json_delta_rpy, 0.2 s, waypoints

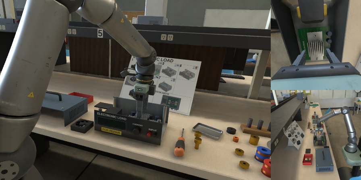R 456 -200 89, 0 0 -100, 100 -1 0, 70. Base. Camera -194 -362 388, 91 28 -30, 31 -95 6

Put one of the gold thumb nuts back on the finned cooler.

{"arm": {"position": {"x": 0.4, "y": -17.5, "z": 31.5}, "rotation": {"roll": 0.0, "pitch": 0.2, "yaw": 1.5}, "grip": 0.35}, "base": {"forward": -0.1, "left": 0.0, "turn_left": 0.0}}
